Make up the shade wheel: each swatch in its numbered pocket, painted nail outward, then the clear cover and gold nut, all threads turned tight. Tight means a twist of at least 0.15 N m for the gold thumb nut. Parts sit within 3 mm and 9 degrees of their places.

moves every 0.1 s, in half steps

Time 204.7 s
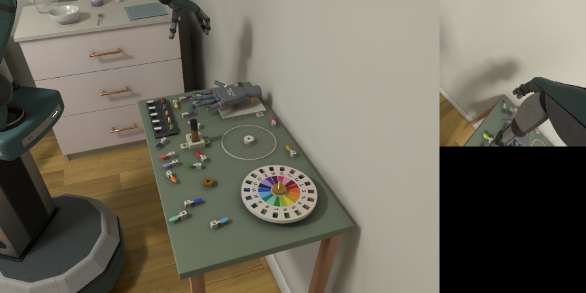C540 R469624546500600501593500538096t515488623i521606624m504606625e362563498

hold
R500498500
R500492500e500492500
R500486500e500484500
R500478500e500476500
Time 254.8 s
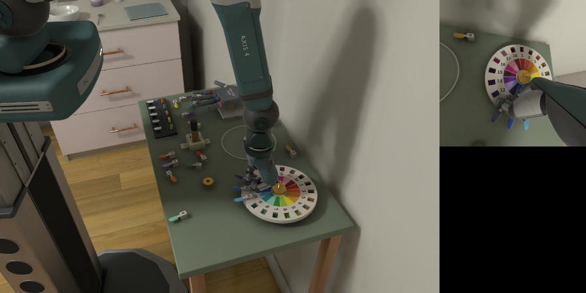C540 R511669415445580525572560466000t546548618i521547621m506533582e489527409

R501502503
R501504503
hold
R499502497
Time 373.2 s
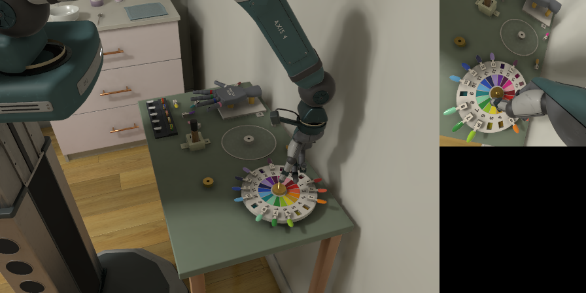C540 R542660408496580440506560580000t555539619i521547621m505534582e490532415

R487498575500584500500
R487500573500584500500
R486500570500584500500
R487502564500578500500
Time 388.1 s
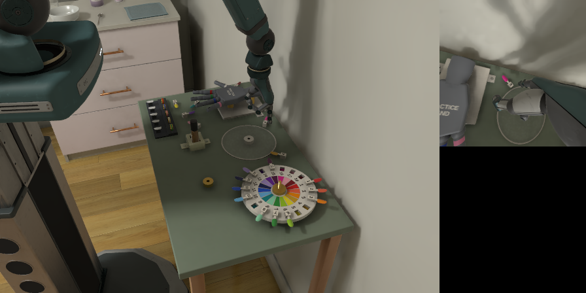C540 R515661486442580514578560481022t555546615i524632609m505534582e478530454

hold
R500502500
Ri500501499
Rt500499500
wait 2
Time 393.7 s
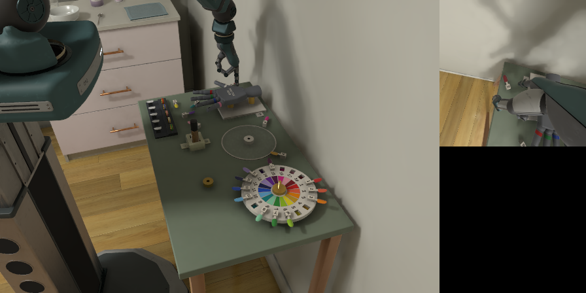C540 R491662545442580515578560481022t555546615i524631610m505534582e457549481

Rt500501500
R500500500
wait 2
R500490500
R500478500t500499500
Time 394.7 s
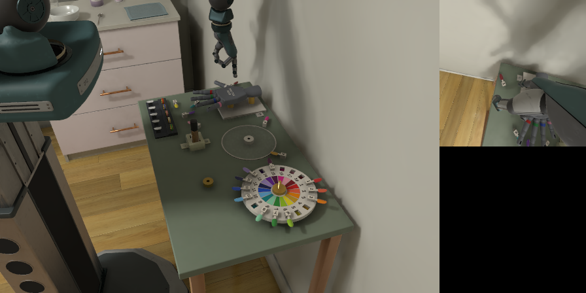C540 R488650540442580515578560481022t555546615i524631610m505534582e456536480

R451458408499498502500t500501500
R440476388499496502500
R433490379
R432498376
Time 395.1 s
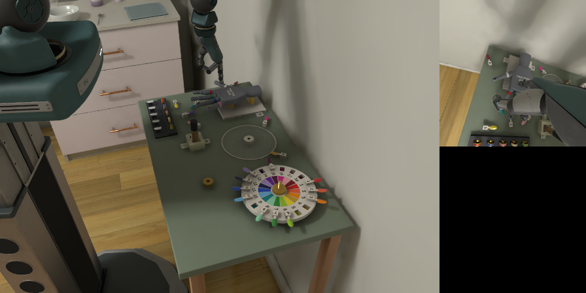C540 R475645517442580514578560482021t555547615i524631610m505534582e453514473

R432504376499498502500
R434510377t500499500
R439522386
R445536401
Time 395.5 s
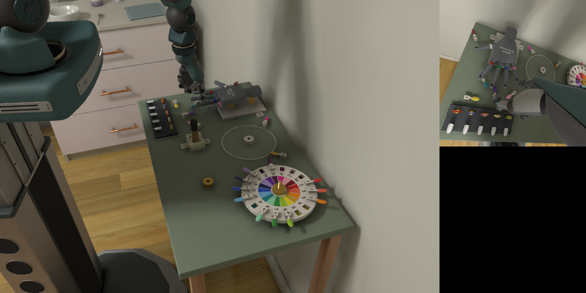C540 R462648492442580514578560483022t555546615i524631610m505534582e452505466

R463552436
R480562465
R493556486t500501500
R498540495
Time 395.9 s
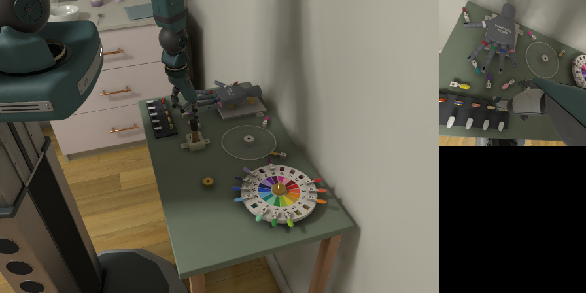C540 R458660485441580513578560483021t555546615i524631610m505534582e456512469

R500522500500500500500
R500510500
R500504500t500499500
hold
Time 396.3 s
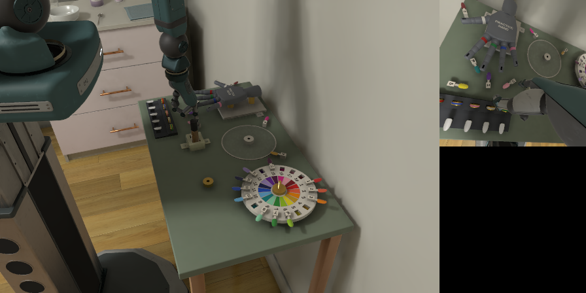C540 R458662485441580513578560483022t555546615i524631610m505534582e457515470

hold
hold
Rt500501500
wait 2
R500502500
R500508500t500499500
R500514500
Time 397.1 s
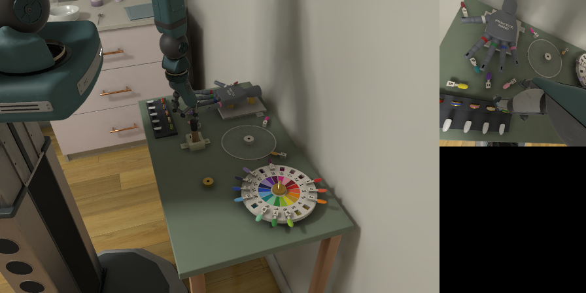C540 R458663485441580513578560483021t555547615i524631610m505534582e457516470

R500520500
R500520500
R500516500t500501500
R500508504
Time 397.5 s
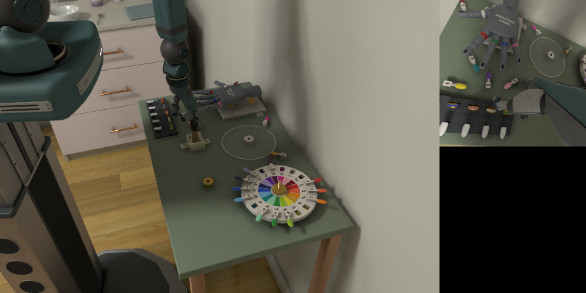C540 R458667486441580513578560483021t555546615i524631610m505534582e458520472

R502502510
R505500518
R505500519t500499500
R502500516
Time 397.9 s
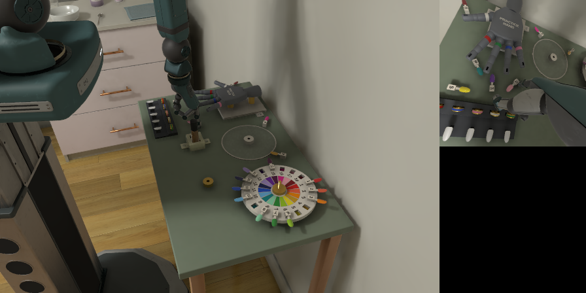C540 R459667489441580513578560483021t555547615i524631610m505534582e458520473

R501500512
R501500507
Rt500501500
hold
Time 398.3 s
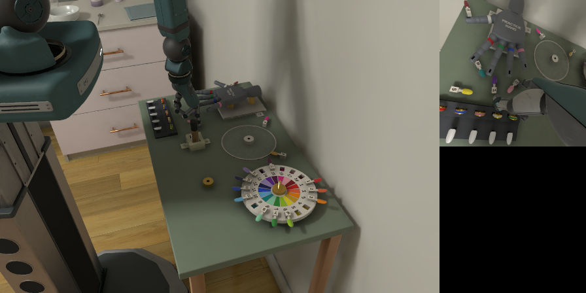C540 R459667490441580513578560483022t555546615i524631610m505534582e457521473

hold
R500486496
R499474493t500499500
R498472495
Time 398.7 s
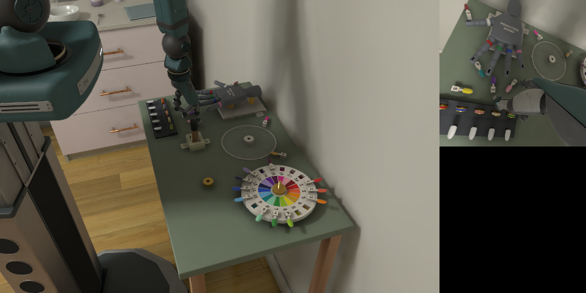C540 R459664490441580513578560483021t555546615i524631610m505534582e457518472

R499478497
R500490500
R502500501t500501500
hold
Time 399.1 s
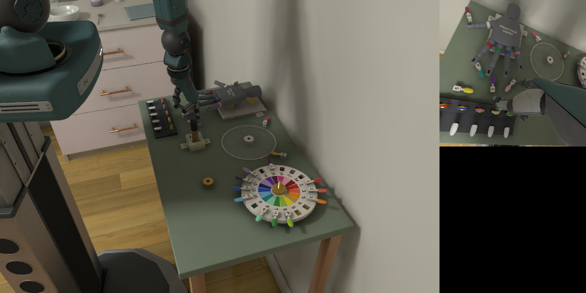C540 R459662490441580513578560483022t555546615i524631610m505534582e456516471

hold
hold
Rt500499500
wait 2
Ri498486510
Rt500501500i498484511
Ri498482510
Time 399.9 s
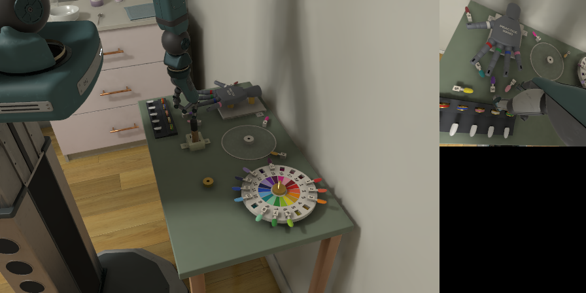C540 R459662490441580513578560483015t555546615i523618619m505534582e456516471

Ri500481508
Ri503480507
Rt500499500i503480505
Ri501480503
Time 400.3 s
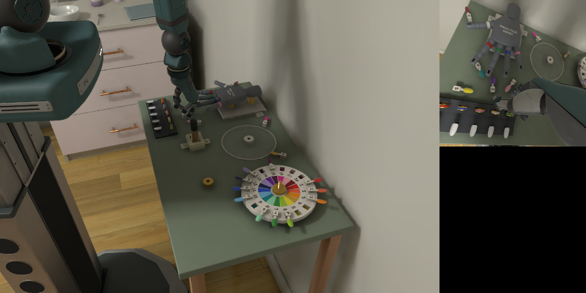C540 R459662490441580513578560483002t555546615i525594627m505534582e456516471

Ri499480502
Ri498480500
Rt500501500i498480498
Ri498480497
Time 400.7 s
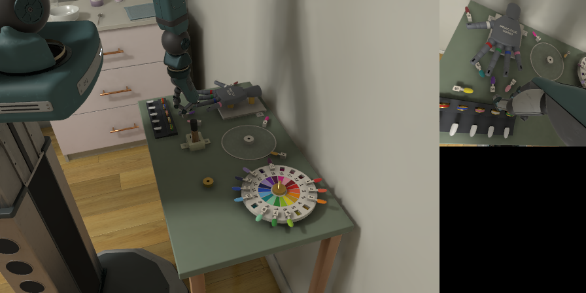C540 R459662490441580513578560483000t555546615i523568627m505534582e456516471

Rt499502499i498482496
R500498500t500500501i498484496
R500492500t500498501i499488496
R505484498
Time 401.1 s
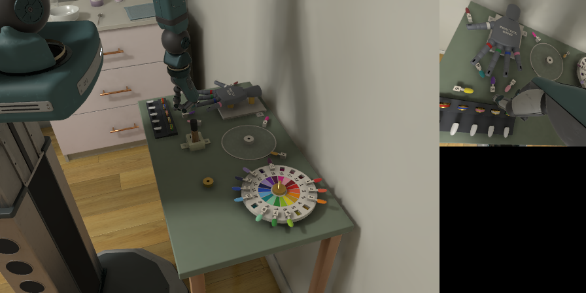C540 R459661490441580513578560483000t555547616i521550623m505534582e456515471

R527482494500502500500
R550488491500506500500
R573500488500506500500
R581516485500506500500
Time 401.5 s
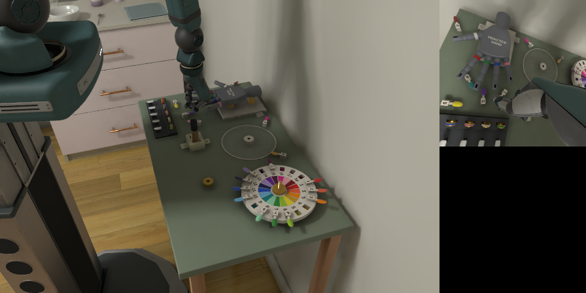C540 R471659488442580515577560480000t555545616i521547621m505534582e460514466

R562540488
R534556493500502500500
R512552499
R503538499
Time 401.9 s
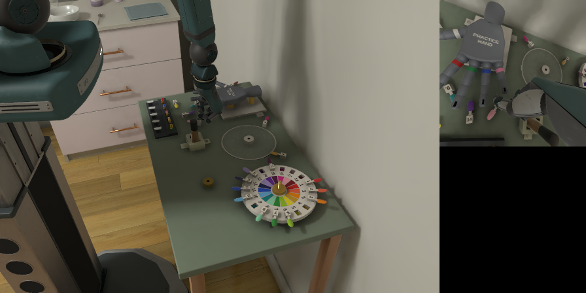C540 R477670487442580516577560479000t555545616i521547621m505534582e467524465

R500522500
R500510500
hold
hold
hold
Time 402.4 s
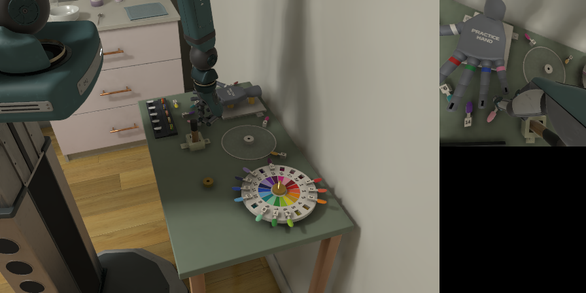C540 R477672487442580516577560479000t555545616i521547621m505534582e468527466

hold
hold
R494500499t500499500
R489504500
R488514501
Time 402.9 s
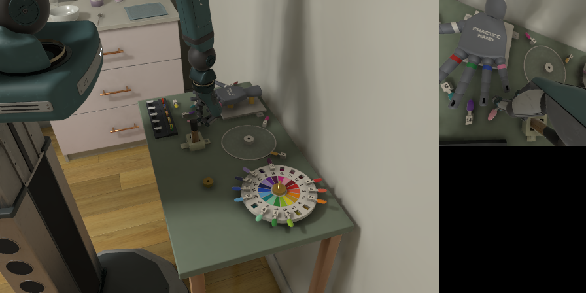C540 R476672487442580516577560479000t555544616i521547621m505534582e468527466

R490524502
R494524504
R498518504
R502508505
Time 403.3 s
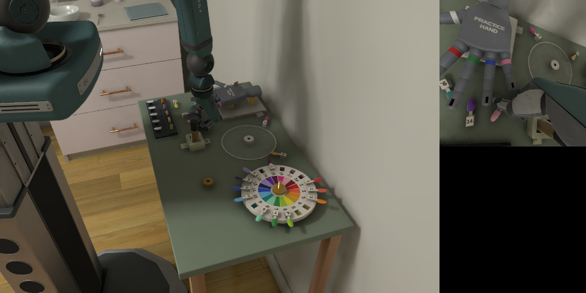C540 R475677487442580516577560479000t555544616i521547621m505534582e468531468

hold
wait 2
Rt497502501
hold
R500500500
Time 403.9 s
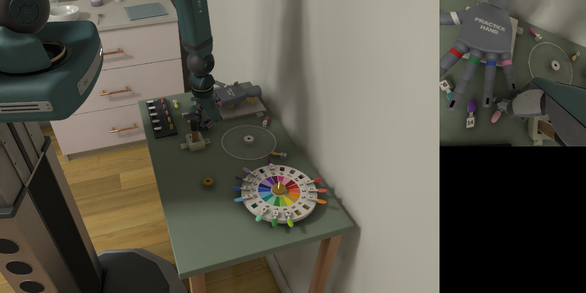C540 R475677488442580516577560479000t554545617i521547621m505534582e468531468

Rt497500501
Rt497499501
hold
Rt497501501
Rt497502500
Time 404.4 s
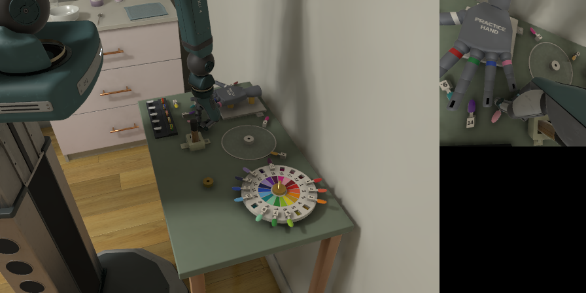C540 R475677488442580516577560479000t549545618i521547621m505534582e468531468

Rt497502500
Rt497502500
Rt497503500
Rt497503499
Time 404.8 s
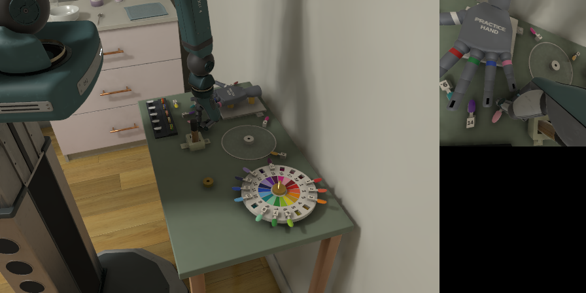C540 R475677488442580516577560479000t546547618i521547621m505534582e468531468

Rt498503499
hold
R500498500t499501500
R500490500
